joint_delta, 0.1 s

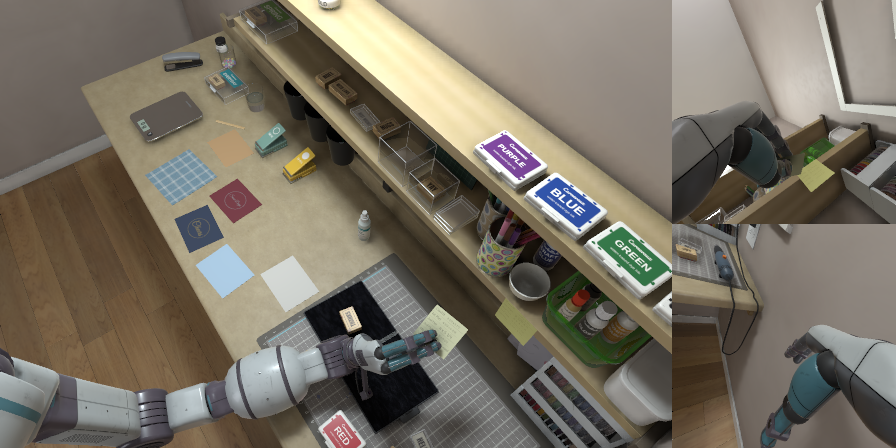R joints -11 17 -20 143 -8 -84 26, 361 -127 76, 0 0 -100, 100 0 0, 119, tips 21 -14 152, 30 130 154, 6 130 155. L joints 13 6 28 90 -19 51 0, 654 496 271, 87 36 33, 13 48 -87, 0, tips 22 -48 151, 29 -65 154, 6 -66 153. Torso joints 556. Camera 552 147 1173, -12 55 -83, 98 19 -2

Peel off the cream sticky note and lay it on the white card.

L414495512590555413546500t501494499i500505498m500502499
